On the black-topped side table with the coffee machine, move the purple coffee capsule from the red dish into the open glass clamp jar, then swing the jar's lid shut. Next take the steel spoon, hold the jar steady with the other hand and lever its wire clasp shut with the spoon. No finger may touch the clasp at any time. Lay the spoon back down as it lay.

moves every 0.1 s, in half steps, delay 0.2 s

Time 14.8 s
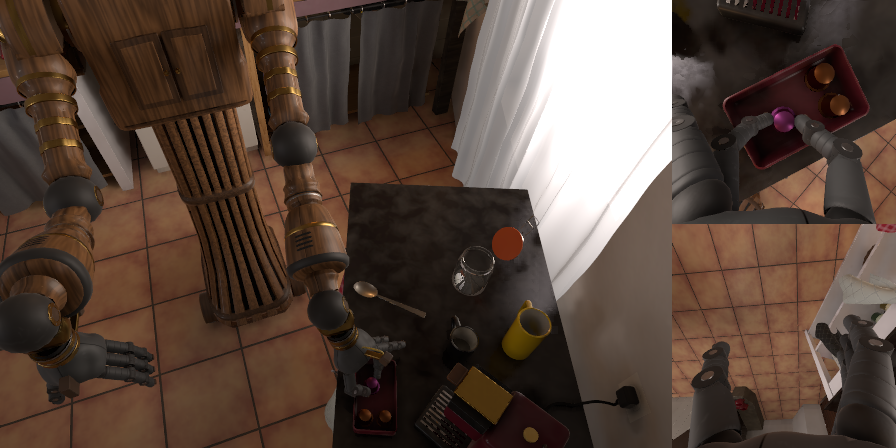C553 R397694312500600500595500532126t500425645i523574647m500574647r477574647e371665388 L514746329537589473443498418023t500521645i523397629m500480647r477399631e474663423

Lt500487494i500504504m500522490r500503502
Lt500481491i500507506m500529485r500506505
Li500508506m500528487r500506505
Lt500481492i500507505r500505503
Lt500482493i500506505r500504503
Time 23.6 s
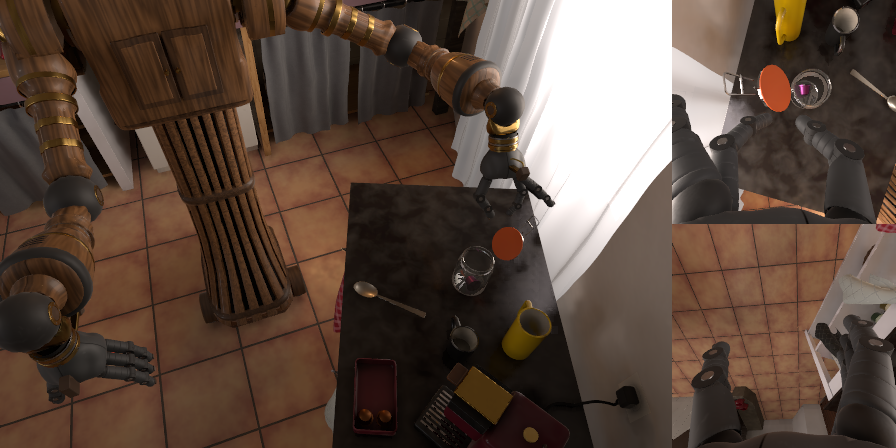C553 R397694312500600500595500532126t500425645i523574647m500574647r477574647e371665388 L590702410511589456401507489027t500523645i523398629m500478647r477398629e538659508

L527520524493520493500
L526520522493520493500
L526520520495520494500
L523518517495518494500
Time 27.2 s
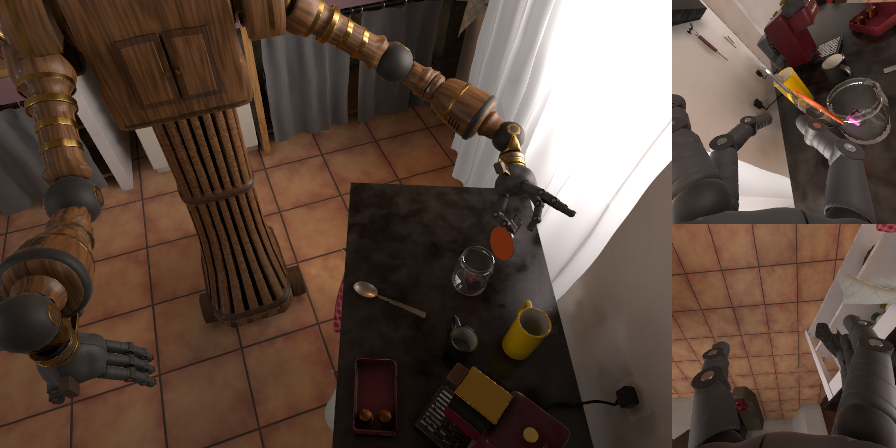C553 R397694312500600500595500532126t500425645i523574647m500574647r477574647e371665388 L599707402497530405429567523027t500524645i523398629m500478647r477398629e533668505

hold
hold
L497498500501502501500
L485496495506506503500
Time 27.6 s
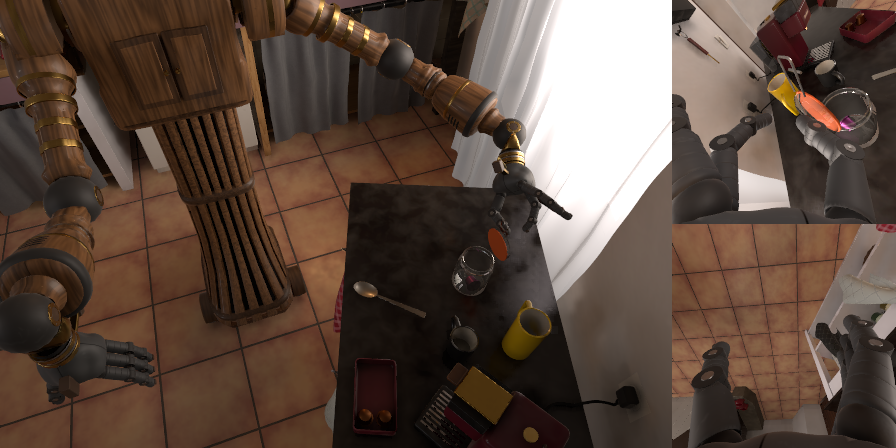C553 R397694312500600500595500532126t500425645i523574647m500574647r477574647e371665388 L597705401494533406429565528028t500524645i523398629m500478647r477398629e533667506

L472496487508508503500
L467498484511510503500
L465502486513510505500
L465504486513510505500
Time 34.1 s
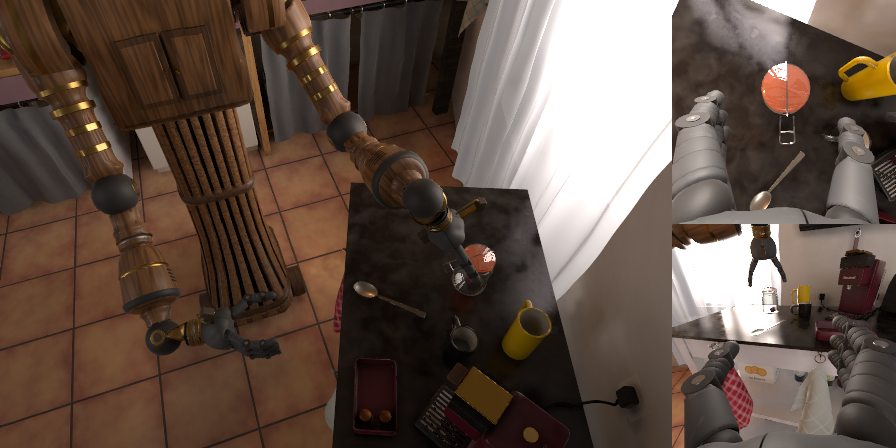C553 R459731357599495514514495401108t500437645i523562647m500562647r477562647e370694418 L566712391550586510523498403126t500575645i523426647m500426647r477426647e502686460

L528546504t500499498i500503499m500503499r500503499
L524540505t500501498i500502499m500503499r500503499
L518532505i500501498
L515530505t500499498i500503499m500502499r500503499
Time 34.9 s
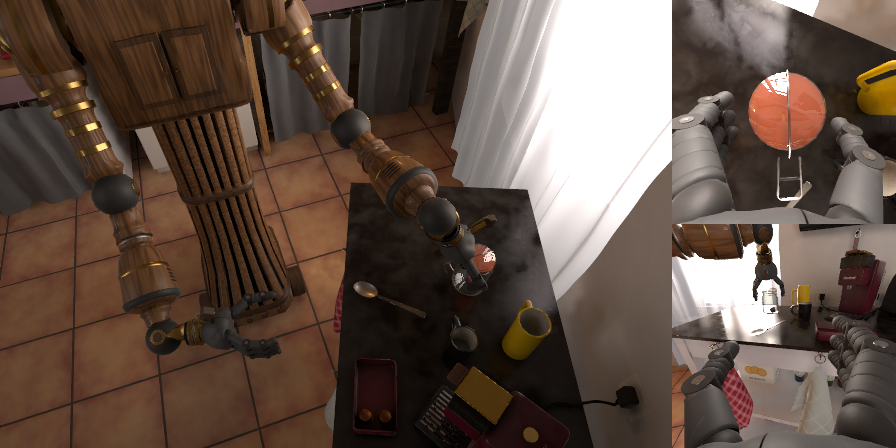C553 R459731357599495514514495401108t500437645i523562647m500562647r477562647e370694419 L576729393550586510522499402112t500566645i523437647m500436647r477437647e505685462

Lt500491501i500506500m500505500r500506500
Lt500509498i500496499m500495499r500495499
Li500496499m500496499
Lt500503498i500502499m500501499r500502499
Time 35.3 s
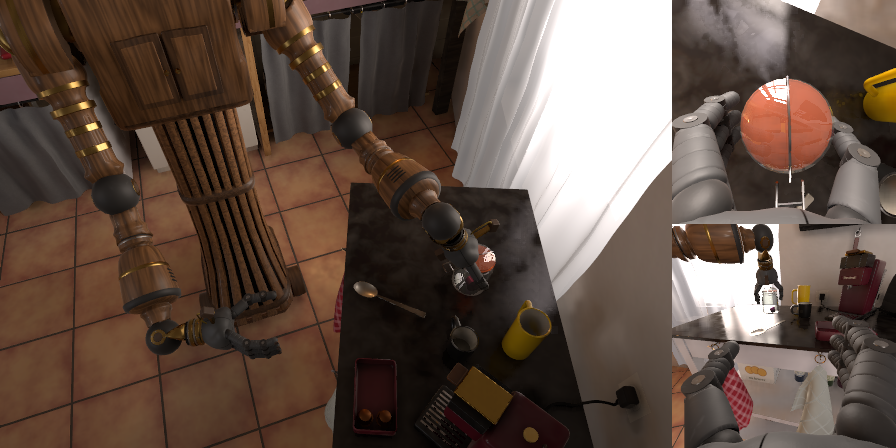C553 R459731357599495514514495401108t500437645i523562647m500562647r477562647e370694419 L578733393550586510522499402097t500556647i523442647m500442648r477443647e506685461

Lt500491498i500511499m500510499r500510499
Lt500487499r500511500
Lt500489500i500512500m500511500r500512500
Lt500493500i500513500m500512500r500513500
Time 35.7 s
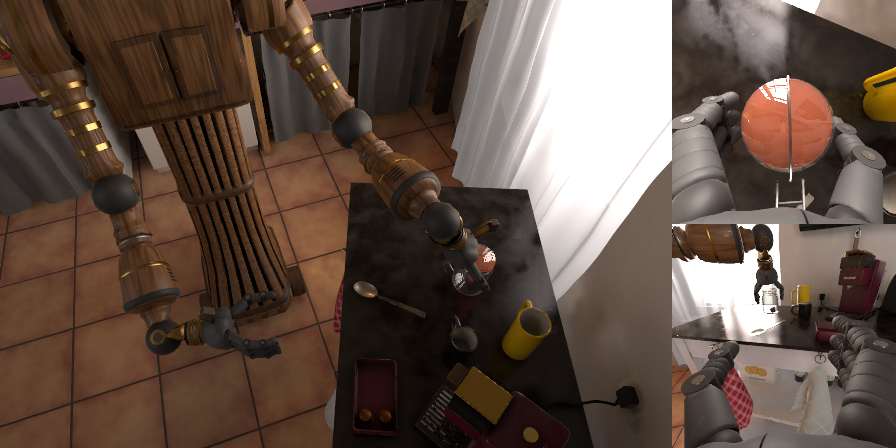C553 R459731357599495514514495401108t500437645i523562647m500562647r477562647e370694418 L578733393550586510522498402099t500559645i523444646m500443647r477444647e506685461

Lt500498500i500506500m500512500r500511500
Lt500508500i500505500m500505500r500505500
Lt500501500m500502500r500501500
Lt500488500i500507500m500505500r500504500
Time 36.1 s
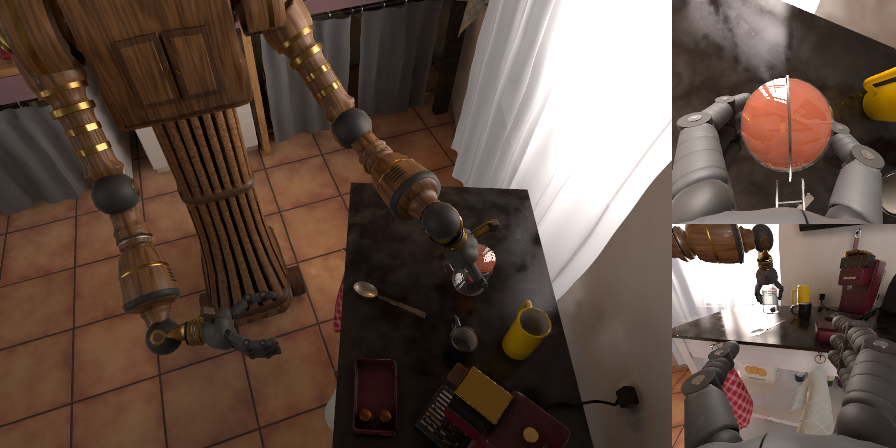C553 R459731357599495514514495401108t500437645i523562647m500562647r477562647e370694418 L578733393550586510522498402079t500550645i523458646m500454647r477458647e506685461

Lt500477499i500511499m500511499r500510499
Lt500475498i500512499m500513499r500512499
Lt500474497i500516498m500518498r500516498
Lr500516498
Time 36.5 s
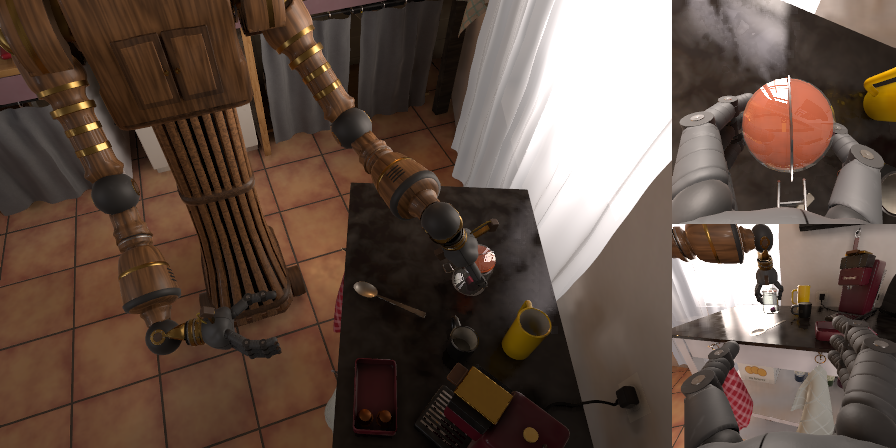C553 R459731357599495514514495401108t500437645i523562647m500562647r477562647e370694418 L578733393550586510522498402078t500550645i523460646m500455647r477460647e506685462

Li500516498
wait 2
R499498499 L497478500
R497496494 L493458498500502500500
R496494493 L476454489499516499500
R496494493500502500500 L453462481499528499500
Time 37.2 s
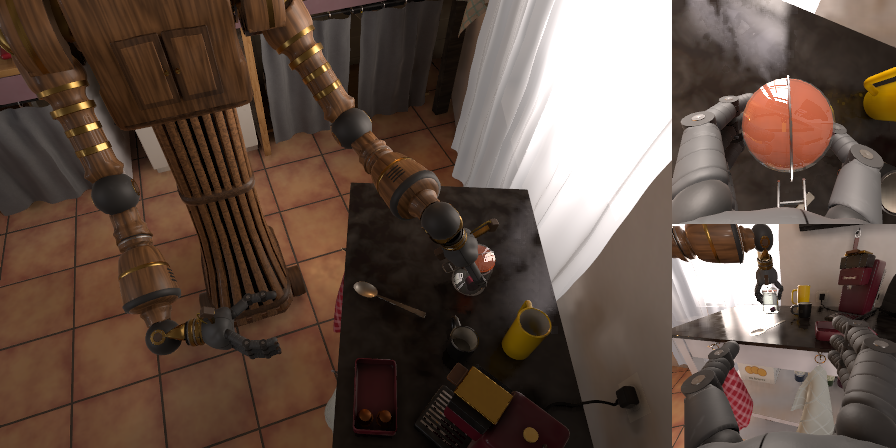C553 R459731357599495514514495401108t500437645i523562647m500562647r477562647e370694418 L577732393550586510522499402076t500549645i523461646m500456647r477461647e506685462

R495492491 L436474475500536500500
R495492491499502501500 L429482470500542500500
R495492488499502501500 L426488467500544500500
R496492487499504501500 L426488467500544500500
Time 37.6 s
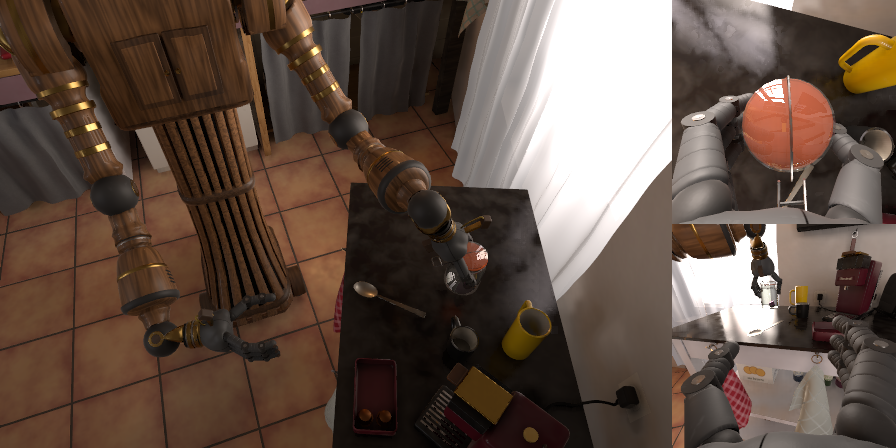C553 R459730355599496513513495401108t500437645i523562647m500562647r477562647e370693417 L569724389551586500503498400076t500549645i523461646m500456647r477461647e502689465

R496490484 L426486467500544500500
R495490486501502501500 L428486469500544500500
R494490484500504503500 L428486469499544501500
R492490483 L426486467499544501500
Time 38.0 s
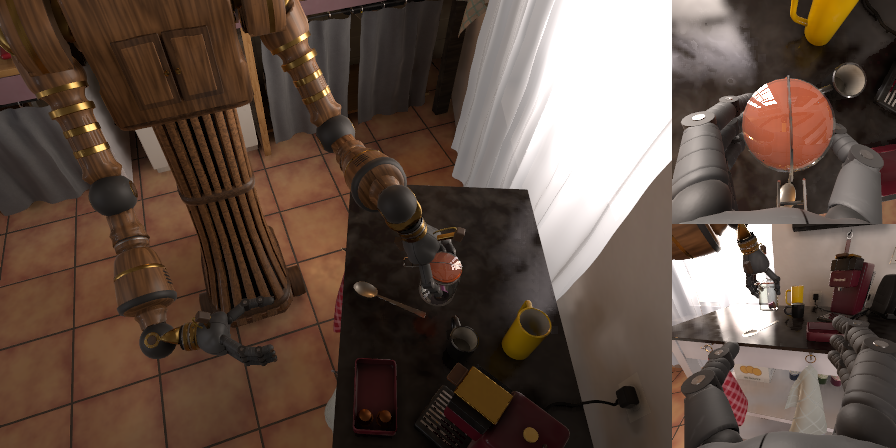C553 R458728352599497511511494401108t500437645i523562647m500562647r477562647e369693417 L552722381548586483468499405076t500549645i523461646m500456647r477461647e494694468

R494490484499504501500 L428488469500544500500
R495490483 L428488469500544500500
R495492486501504501500 L429486467500544500500
R495490486 L429486467499544501500
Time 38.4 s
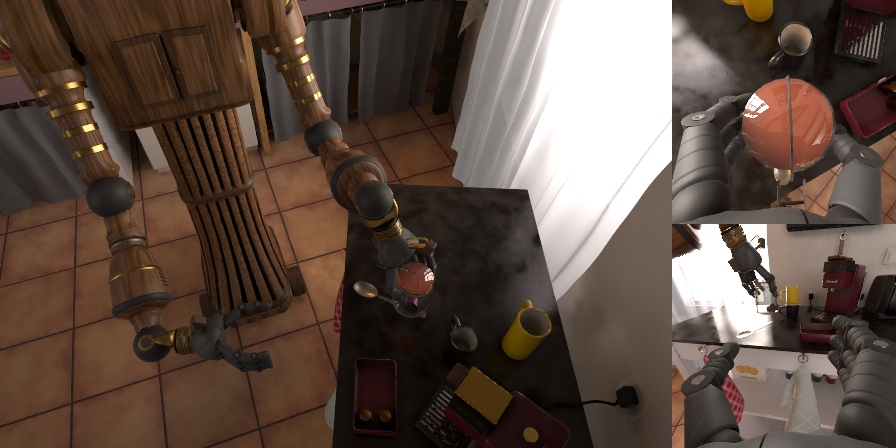C553 R457726348600498509509494401108t500437645i523562647m500562647r477562647e369692416 L536720373539586468438499421076t500549645i523461646m500456647r477461647e486698468

R495492488499502501500 L428486469499544501500
R496490490499502501500 L426486467499544501500
R498492491 L428486466499544499500
R498494491500502500500 L429486467499544499500
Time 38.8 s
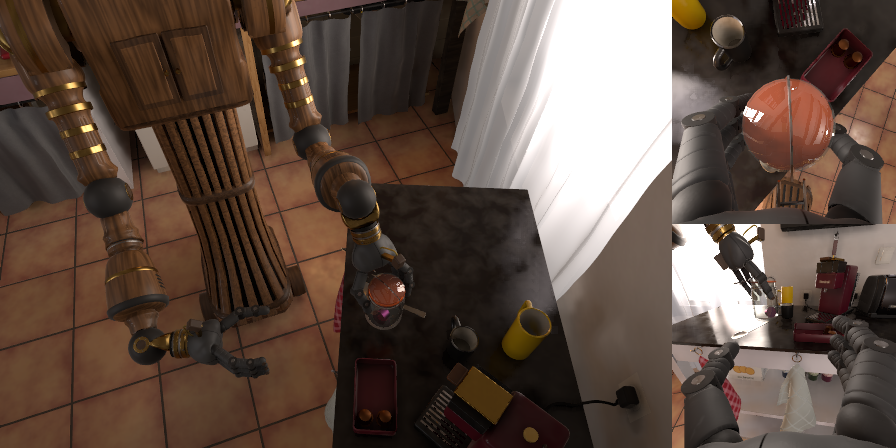C553 R456725344600499507507494400108t500437645i523562647m500562647r477562647e368692414 L520718365525586457415498447076t500549645i523461646m500456647r477461647e479699466

R496494493 L429486467499544501500
R496494493499502501500 L431486466499544501500
R497494494 L429488467500544500500
R503496497 L429486467500544500500
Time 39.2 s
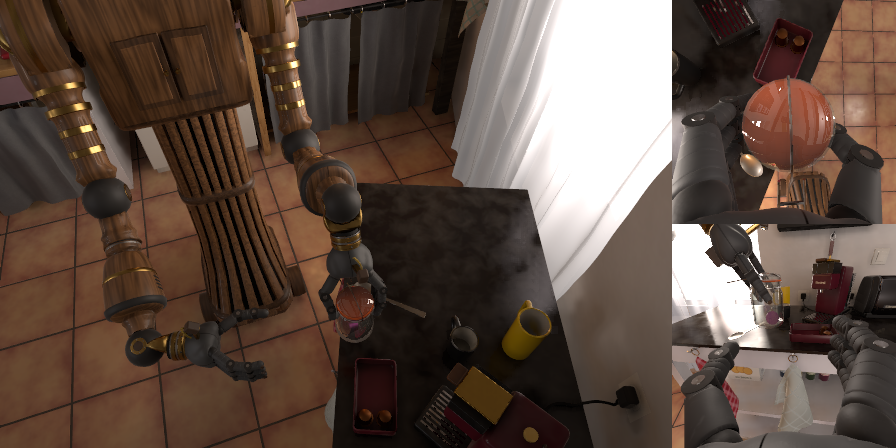C553 R455723342600500505505494400108t500437645i523562647m500562647r477562647e368691413 L504716356509586450402499479076t500549645i523461646m500456647r477461647e472698461

R523498501 L429486467500544500500
R544498503 L431486466500542500500
R552498504 L440488471500538503500
R548498502 L453488478500532503500
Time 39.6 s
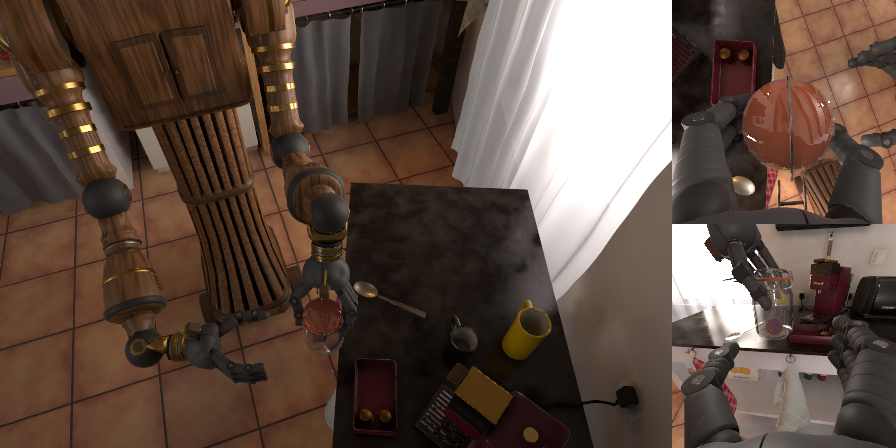C553 R457723341600500505505494400108t500437645i523562647m500562647r477562647e369690412 L488714348492586450401499513076t500549645i523461646m500456647r477461647e467695453

R544498503 L474492489500518500500
R539498505 L490494498
R537498504
R532498503
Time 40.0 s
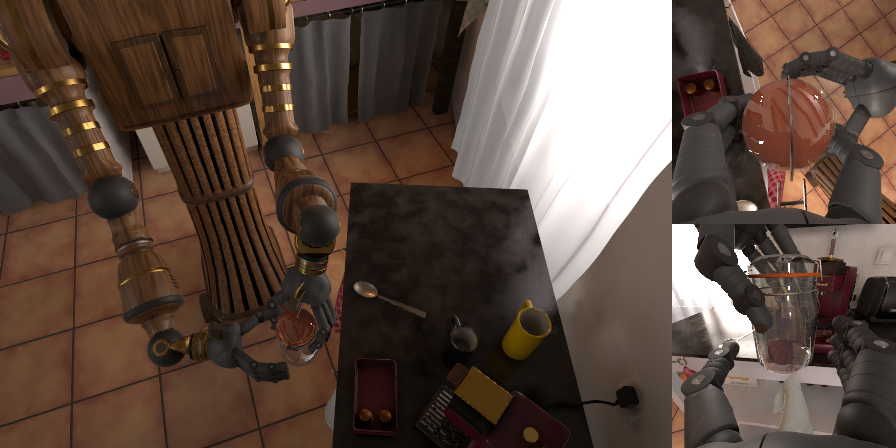C553 R468723341600500505505494400108t500437645i523562647m500562647r477562647e376685408 L477713343481586454407498536076t500549645i523461646m500456647r477461647e464691447

R520500501
hold
hold
hold
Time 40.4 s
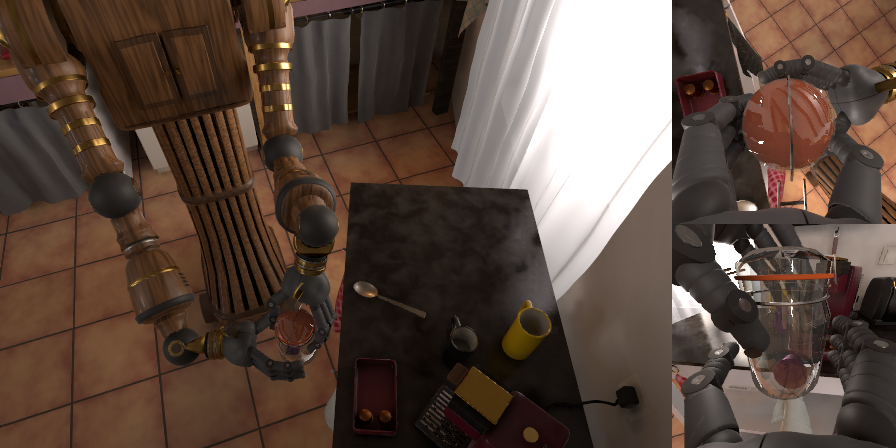C553 R475723342600500505505494400108t500437645i523562647m500562647r477562647e381678403 L477713343481586453407498536076t500549645i523461646m500456647r477461647e464691447

hold
R500498503
hold
L500496503
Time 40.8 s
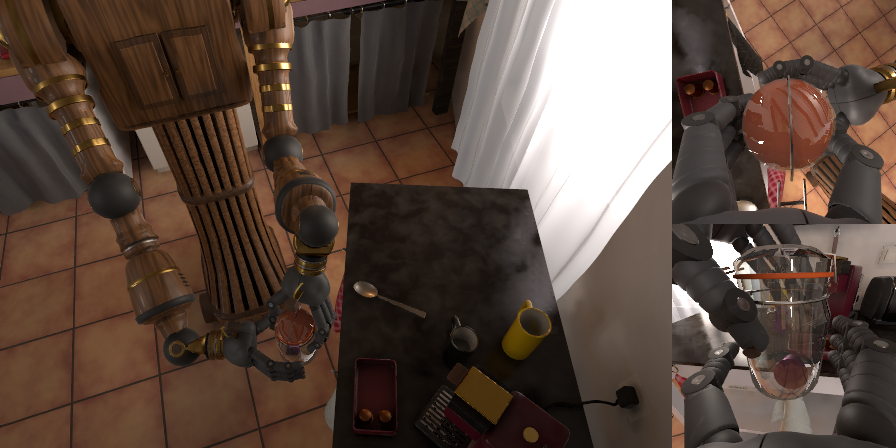C553 R475723342600500505505494400108t500437645i523562647m500562647r477562647e381677403 L477713343481586453407498536076t500549645i523461646m500456647r477461647e464691447

hold
L500494503
hold
hold
Rt500509500i500492500m500492500r500492500 L500496503
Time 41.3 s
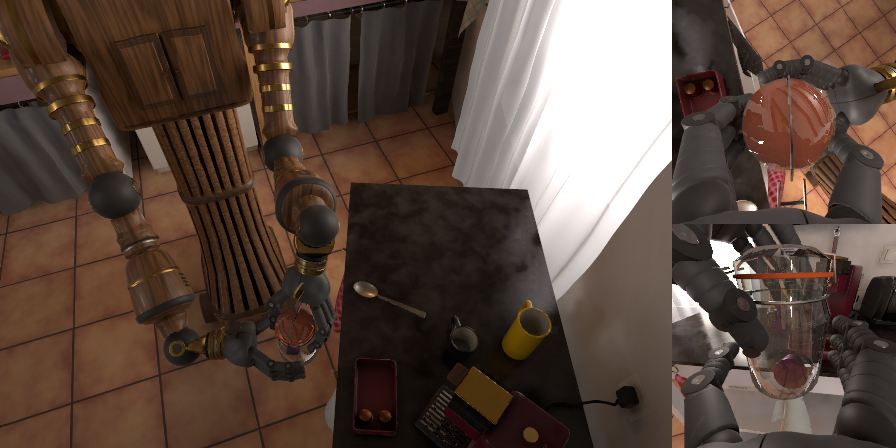C553 R475723342600500505505494400108t500437645i523562647m500562647r477562647e381678403 L477713343481586453407498536076t500549645i523461646m500456647r477461647e464691447

Rt500512500i500488500m500488500r500488500
Ri500488500m500488500r500488500
Rt500508500i500488500m500488500r500488500
Ri500488500m500488500r500488500
Rt500504500i500489500m500489500r500489500
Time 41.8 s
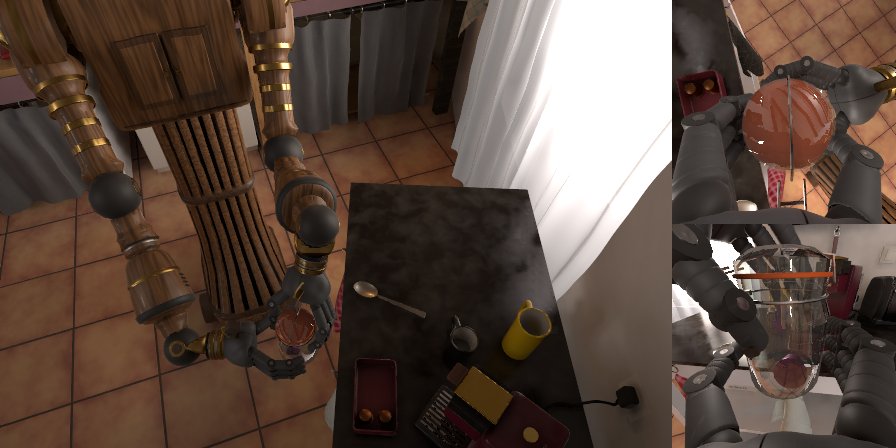C553 R475723342600500505505494400087t500447645i523551647m500551647r477551647e381678403 L477713343481586453407498536076t500549645i523461646m500456647r477461647e464691447

Rt500506500i500501500m500501500r500495500
R500498503500500500500t500505500m500502500r500499500
Rt500506500i500495500m500495500r500496500
Rt500514499i500487499m500487499r500490499
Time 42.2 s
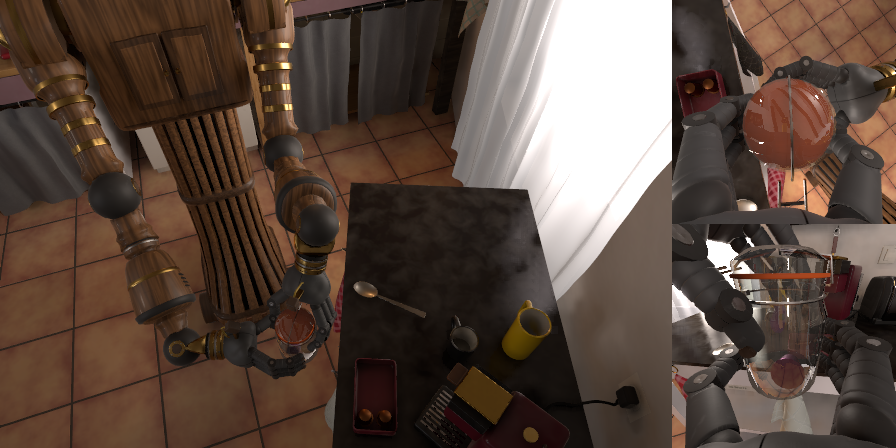C553 R475723342600501505505494400078t500449645i523547647m500545647r477542647e381678403 L477713343480586454407498536076t500550645i523462647m500457647r477462647e464691447

Rt500522498i500482499m500483498r500485498
Ri500485499
Rt500525497i500482498m500483498r500484498
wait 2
L500498500t500486499i500507499m500508499r500507499
Lt500499500i500500501m500500501r500500501
Lt500501500i500498500m500498500r500498500
Lt500502500i500497500m500497500r500497500
Lt500503500i500496499m500496499r500496499
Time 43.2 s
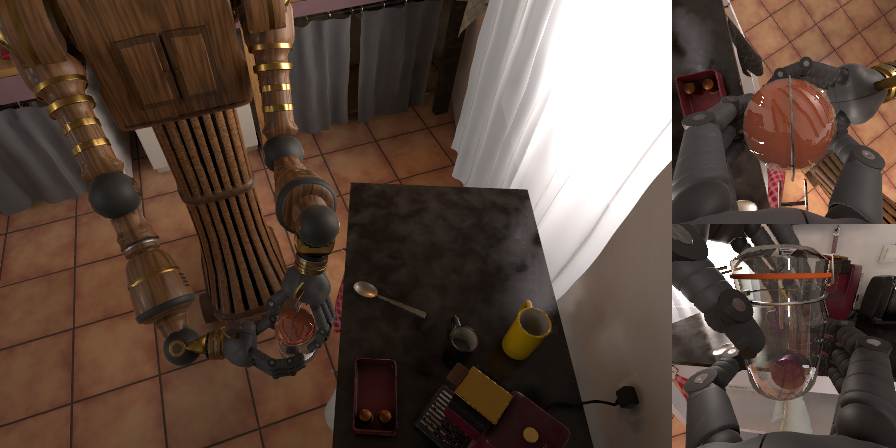C553 R475723342600501505505494400074t500452645i523545646m500543646r477541646e381678403 L477713343480586454407498536077t500551645i523461647m500457647r477462647e464691447

Lt500507500i500488500m500492500r500488500
Lt500515500i500480500m500485500r500480500
Lt500516499
Lt500508500
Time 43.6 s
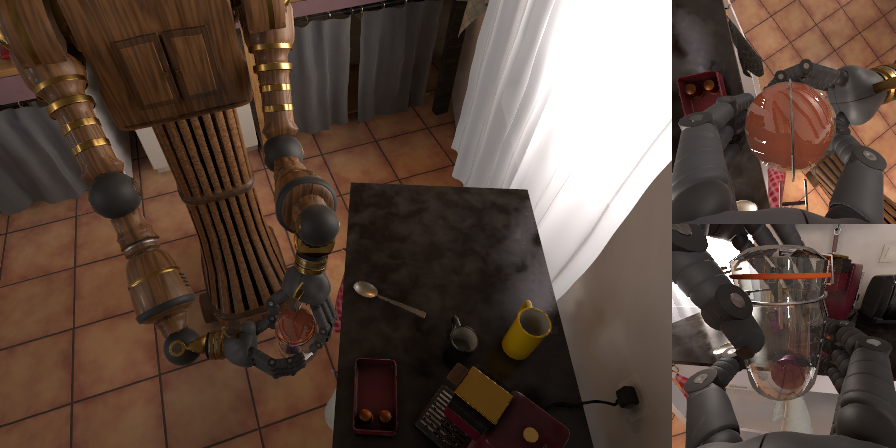C553 R475723342600501505505494400074t500451645i523545646m500543646r477541646e381678403 L477713343481586453407498536083t500554645i523458646m500453647r477458647e464691447

Lt500499500
hold
Lt500496500
hold
hold
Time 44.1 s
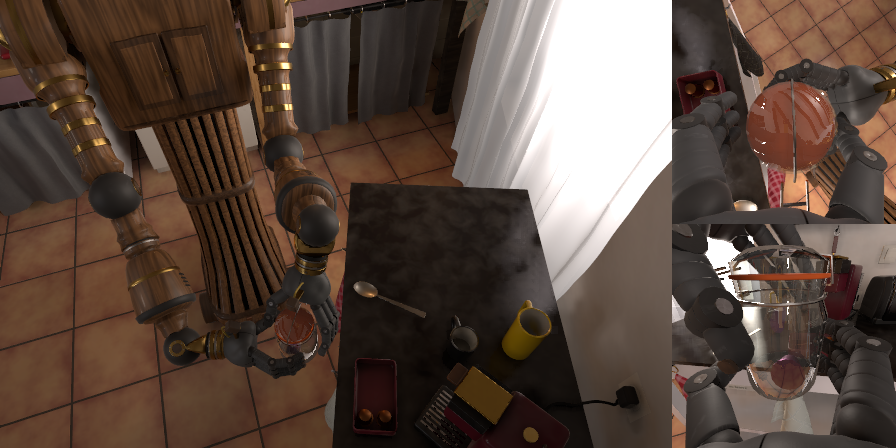C553 R475723342600501505505494400074t500451645i523544646m500542646r477540646e381678403 L477713343481586453407498536105t500562645i523439647m500439647r477439647e464691447

L502486509
L506464521
L510444532
L514434536
L518444546503494500500
L522468559508482503500
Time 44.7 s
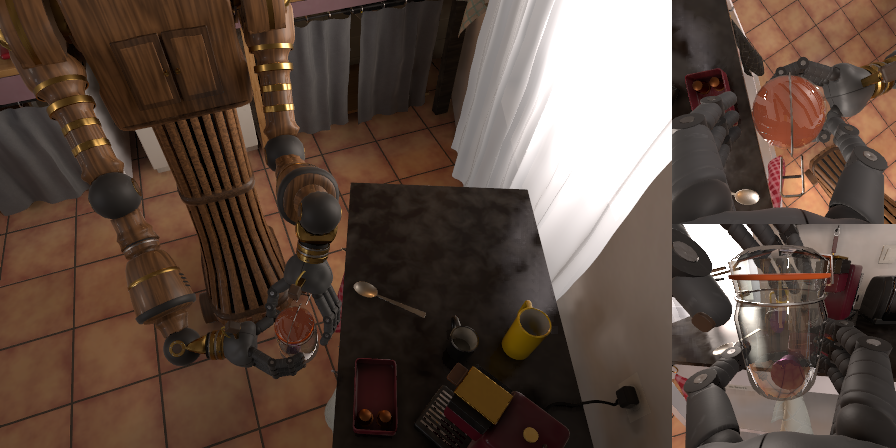C553 R475723342600501505505494400074t500451645i523544646m500542646r477540646e381678403 L478708346481586453407498536105t500562645i523439647m500439647r477439647e465692448

L524498570513470505500
L526526579517458506500
L529544579520450507500
L531546569520450507500
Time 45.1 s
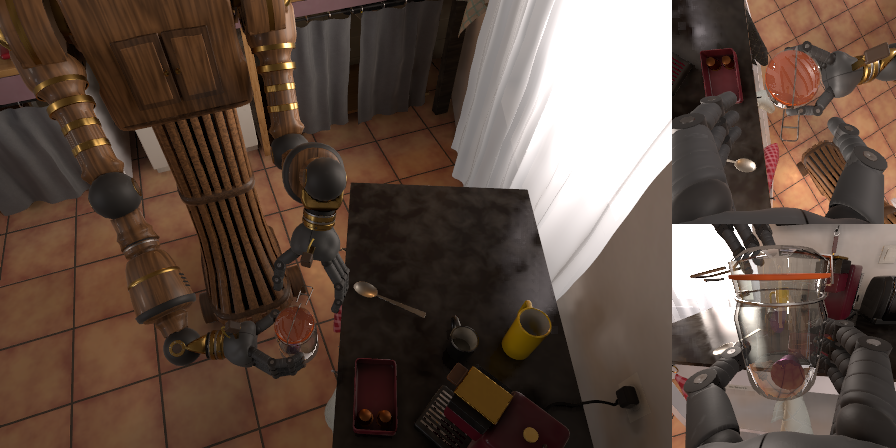C553 R475723342600500505505494400074t500451645i523544646m500542646r477540646e381678403 L483698357484588455404496526105t500562645i523439647m500439647r477439647e468695453

L534546558520450507500
L537548550520450507500
L541548544521450508500
L542546540521450508500
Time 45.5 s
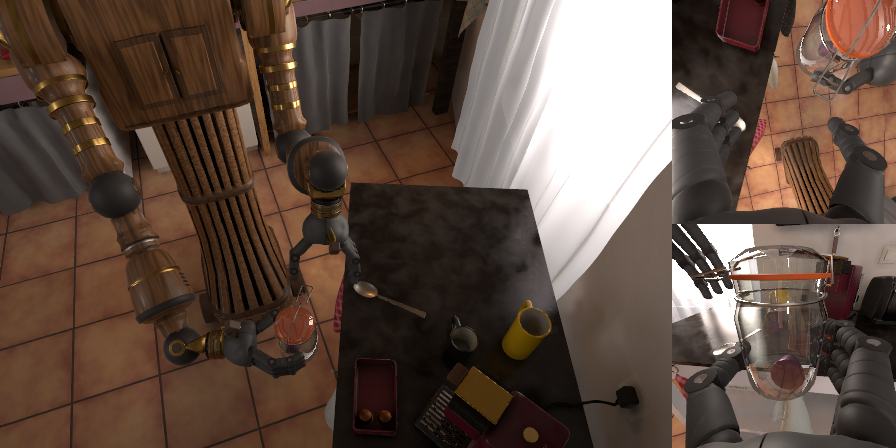C553 R475723342600500505505494400074t500451645i523544646m500542646r477540646e381678403 L491709375496594465402489483105t500562645i523439647m500439647r477439647e469700464

L544546536520450507500
L545546529520450507500
L547546519520448507500
L552546509520448507500
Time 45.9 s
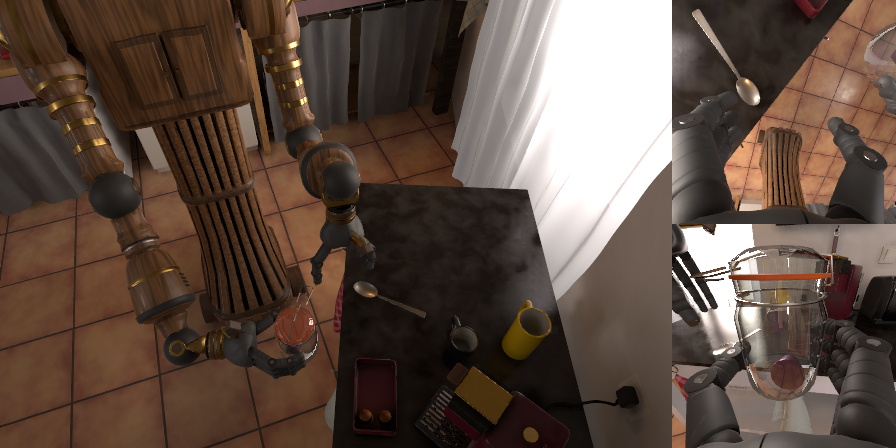C553 R475723342600501505505494400074t500451645i523544646m500542646r477540646e381678403 L500720384501598479417489445105t500562645i523439647m500439647r477439647e475701469

L551544502518454505500
L545538499515460505500
L531524499511470503500
L513508502
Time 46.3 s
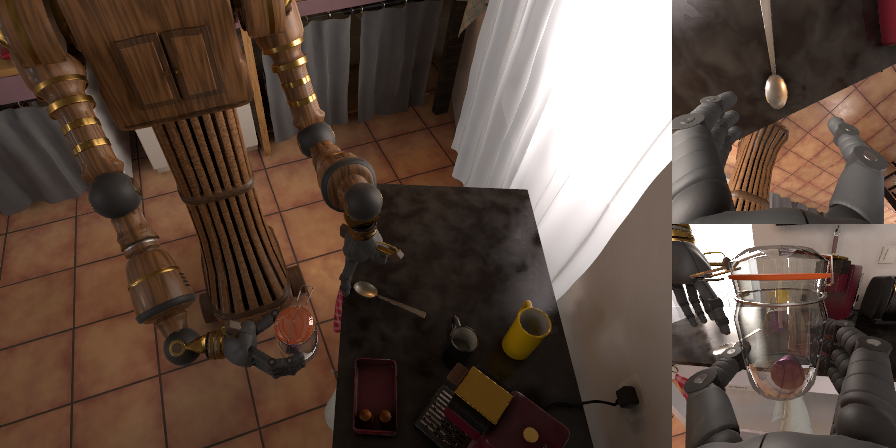C553 R475723342600501505505494400074t500451645i523544646m500542646r477540646e381678403 L510730387501600493442495419105t500562645i523439647m500439647r477439647e484698467

hold
hold
L499498501
L500500500500500500500
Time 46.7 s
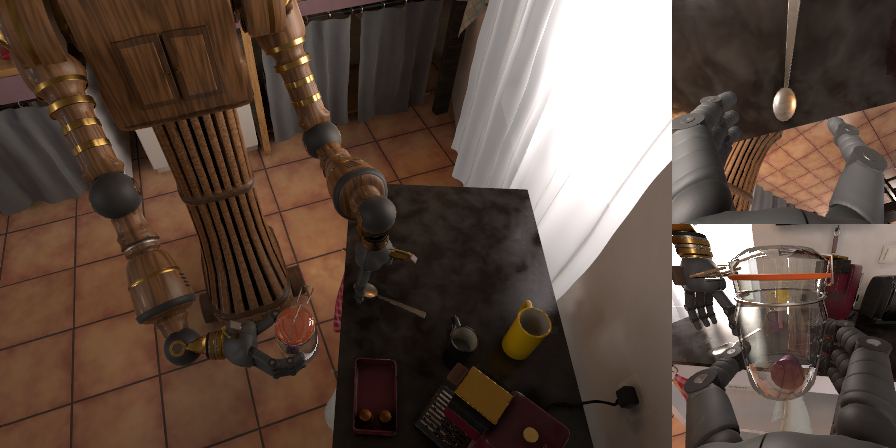C553 R475723342600501505505494400074t500451645i523544646m500542646r477540646e381678403 L516734387500600500457500410105t500562645i523439647m500439647r477439647e487696465

Lt500496500i500504500m500504500r500504500
L499504501t500489500i500512500m500512500r500511500
L499512501t500489500r500511500
L499522501t500491500i500512500m500511500r500511500
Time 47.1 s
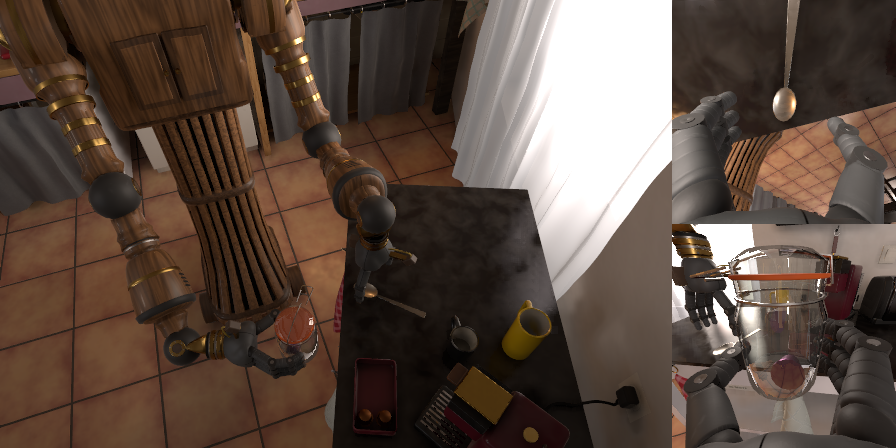C553 R475723342600501505505494400074t500451645i523544646m500542646r477540646e381678403 L516734387500600500457500410104t500562645i523440647m500440647r477440647e486696465

L499528501t500494500i500512500m500512500r500511500
L497530503t500495500i500512500m500512500r500512500
L496532501t500494500i500511500m500512500r500512500
L497530500t500492500i500505500m500505500r500505500
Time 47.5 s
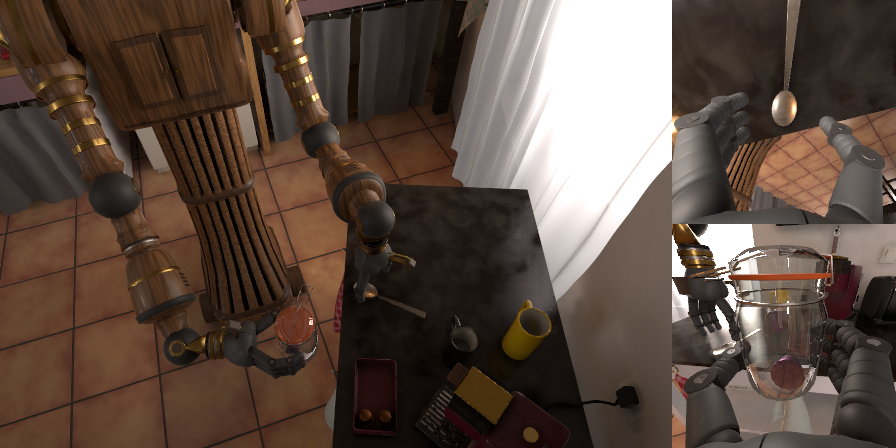C553 R475723342600501505505494400074t500451645i523544646m500542646r477540646e381678403 L516739387500600500457500410081t500552645i523454647m500453647r477453647e486697466

L499526501t500491500i500504500m500504500r500505500
L499518501t500491500
L499512501t500499500i500503500m500503500
Lt500492499i500506499m500506499r500507499
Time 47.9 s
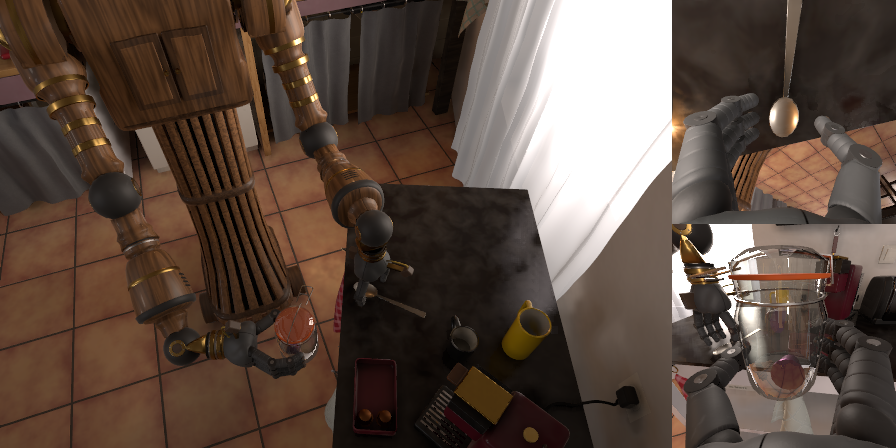C553 R475723342600501505505494400074t500451645i523544646m500542646r477540646e381678403 L515746387500600500457500410064t500545645i523463647m500463647r477462647e484698466

Lt500499500i500501500m500501500r500501500
Lt500490498i500504499m500504499r500504499
Lt500498500i500498500m500498500r500497500
Lm500498500r500498500
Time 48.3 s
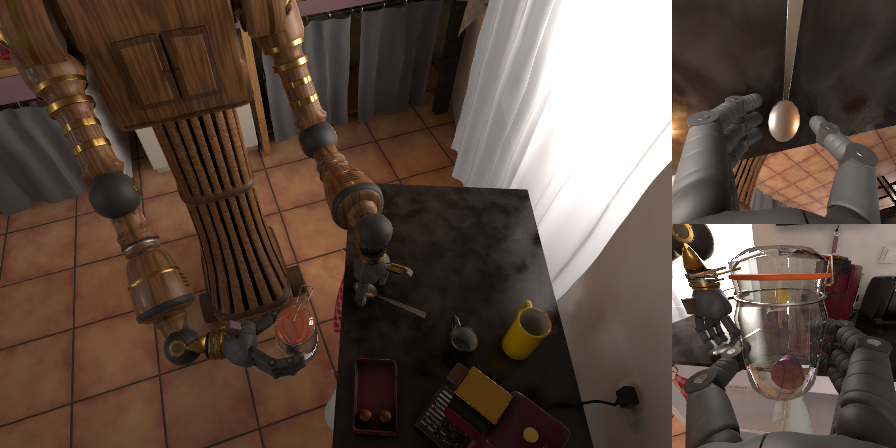C553 R475723342600501505505494400074t500451645i523544646m500542646r477540646e381678403 L515748387500600500456500410054t500539645i523467646m500467646r477468646e484698466

hold
Lt500496500i500504500m500504500r500504500
Lt500488500i500512500m500512500r500512500
hold
Lt500488500i500511500m500512500r500512500
Lt500489500i500511500m500512500r500512500
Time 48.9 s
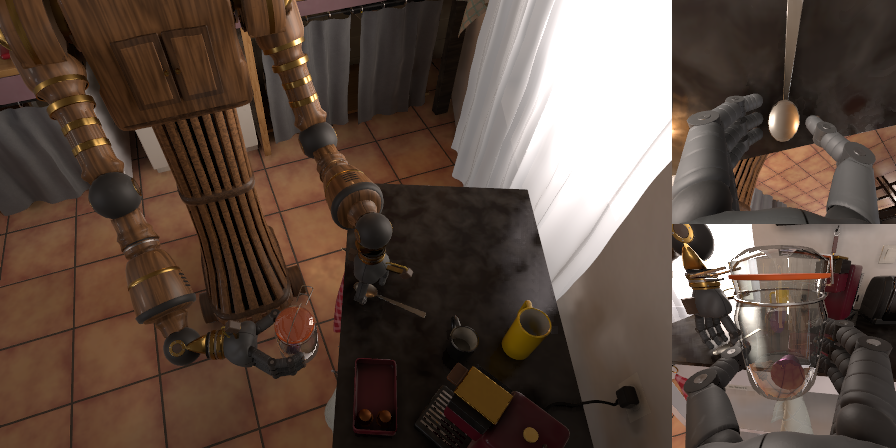C553 R475723342600501505505494400074t500451645i523544646m500542646r477540646e381678403 L515748387500600500456500410050t500535645i523468646m500467646r477467646e484698466

Lt500489500i500511500m500512500r500512500
Lt500497500i500504500m500500499r500504500
L499502501500502500500t500497498i500498499m500501498r500499499
Lt500494498i500502499m500505499r500502499
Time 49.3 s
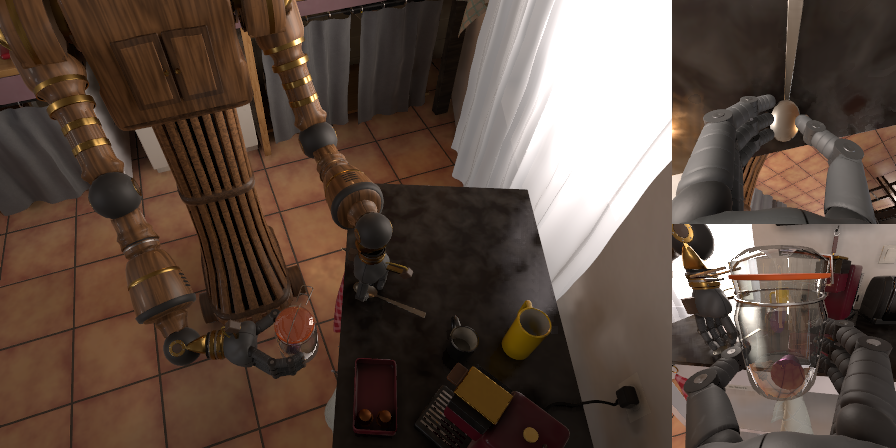C553 R475723342600501505505494400074t500451645i523544646m500542646r477540646e381678403 L515748387500600500456500410022t500521645i523483646m500481647r477483647e484698466

Lt500493498r500503499
Lt500493499i500505500m500506500
L500502503t500492498m500507498r500504499
Lt500491497i500502499
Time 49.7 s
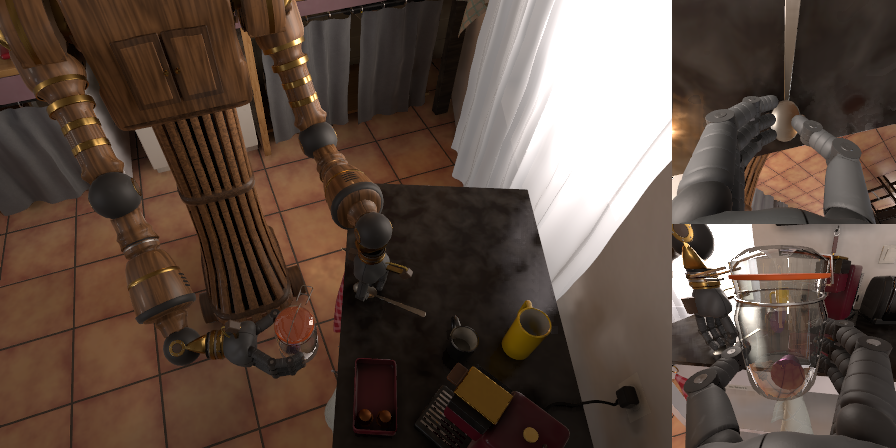C553 R475723342600500505505494400074t500451645i523544646m500542646r477540646e381678403 L515747387500600500456500410018t500518644i523485646m500483647r477486646e484698466

L500500503i500502499
L500486503t500490496i500502499m500507498r500505498
L500470503t500489496
L499460501t500491497
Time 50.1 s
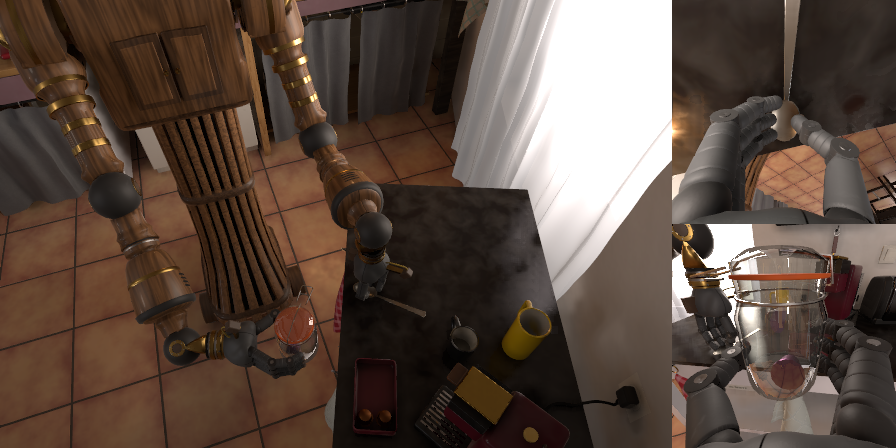C553 R475723342600501505505494400074t500451645i523544646m500542646r477540646e381678403 L515747387500600500456500410016t500517644i523489645m500484646r477486646e484698466

L499462501
L499478501
hold
hold
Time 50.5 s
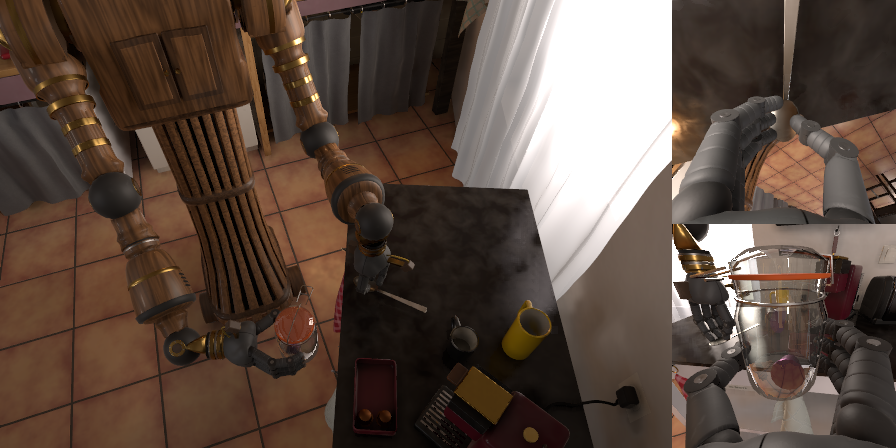C553 R475723342600501505505494400074t500451645i523544646m500542646r477540646e381678403 L515740387500600500456500410016t500516644i523490645m500483647r477485646e485697466

hold
hold
L496474496497518494500
L495452488495536488500
L494442484494546484500
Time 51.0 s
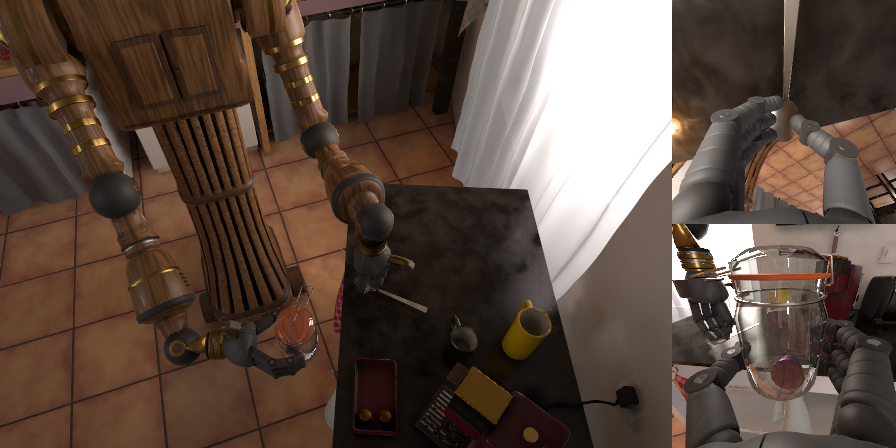C553 R475723342600501505505494400074t500451645i523544646m500542646r477540646e381678403 L515740387500600500456500410015t500516644i523490645m500483647r477485646e485697466

L492438486495550483500
L492438483495550483500
L492440483494548484500
L494444484494548484500
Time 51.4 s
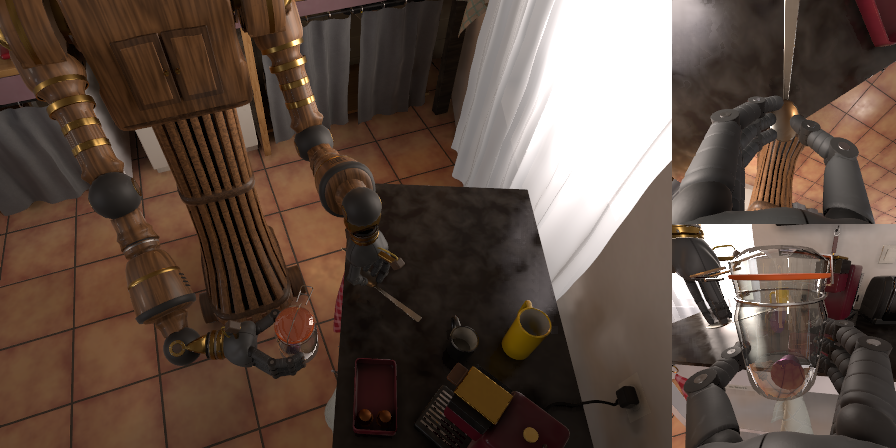C553 R475723342600500505505494400074t500451645i523544646m500542646r477540646e381678403 L514726383511599494426504433015t500516644i523490645m500483647r477485646e482697463

L494450484495550483500t500490496i500501500m500509497
L494456484495550483500t500488495i500502499r500507498
L492458486494550484500m500510497
L492462486494550484500
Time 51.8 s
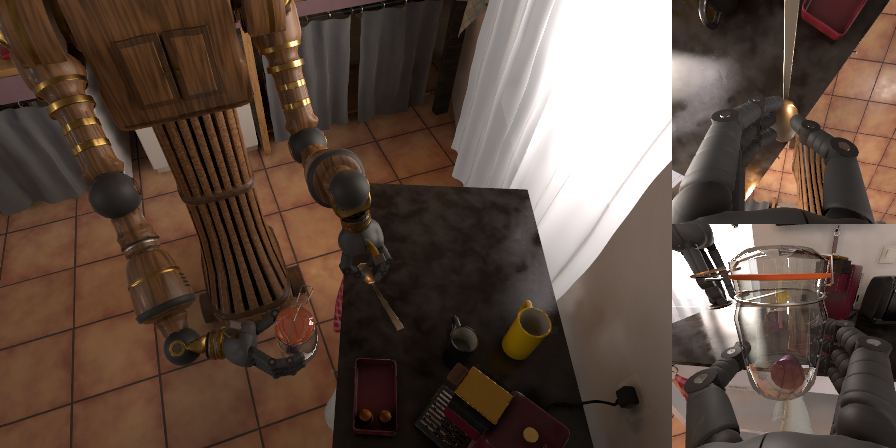C553 R475723342600501505505494400074t500451645i523544646m500542646r477540646e381678403 L513714379519597484407512466015t500516644i523490645m500483647r477485646e478697461

L495464486494550484500t500488495r500508497
L495466486494550484500
L495468486495550483500
L495468486495550483500
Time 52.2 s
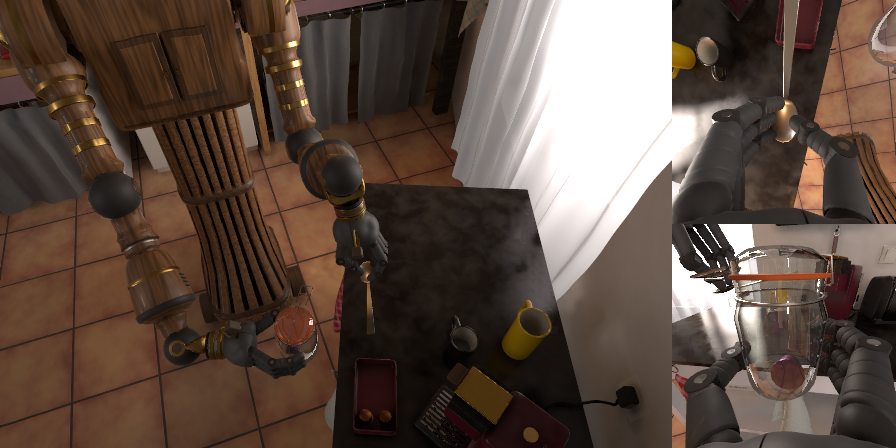C553 R475723342600501505505494400074t500451645i523544646m500542646r477540646e381678403 L512706375522593471403523503015t500515644i523491644m500483648r477485646e476697460

L495470483494548484500
L494472484494548484500
L495472486494550484500
L495476486495550486500
